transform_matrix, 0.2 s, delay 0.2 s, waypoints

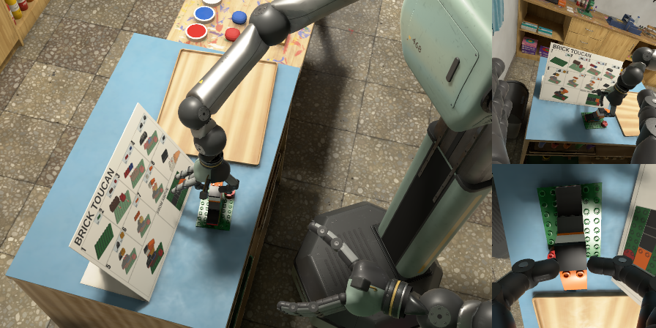R 565 -117 890, 0 2 -100, 90 -43 -1, 24, tips 0 -22 129, 23 102 129, 0 20 130, -23 101 131. L 510 288 1266, 70 -67 -24, -61 -74 26, 126, tips 0 76 145, 23 -74 147, 0 -74 147, -23 -74 147. Base. Camera 733 586 2166, -18 -50 -85, -95 32 2
right matrix: 0.435 0.900 0.001 0.565 0.900 -0.435 0.015 -0.117 0.014 -0.006 -1.000 0.890; gripper: 0.024; thumb: 0.000 -0.022 0.129; index: 0.023 0.102 0.129; middle: 0.000 0.020 0.130; ring: -0.023 0.101 0.131
left matrix: 0.357 -0.615 0.704 0.510 0.033 -0.744 -0.667 0.288 0.934 0.261 -0.245 1.266; gripper: 0.126; thumb: 0.000 0.076 0.145; index: 0.023 -0.074 0.147; middle: 0.000 -0.074 0.147; ring: -0.023 -0.074 0.147
base: 0.000 0.000 0.000

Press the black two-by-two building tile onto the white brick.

right matrix: 0.440 0.898 0.006 0.567 0.898 -0.440 0.016 -0.116 0.016 -0.002 -1.000 0.888; gripper: 0.014; thumb: 0.000 -0.018 0.129; middle: 0.000 0.012 0.130; ring: -0.023 0.103 0.130
left matrix: 0.356 -0.615 0.704 0.510 0.033 -0.744 -0.667 0.288 0.934 0.260 -0.245 1.266
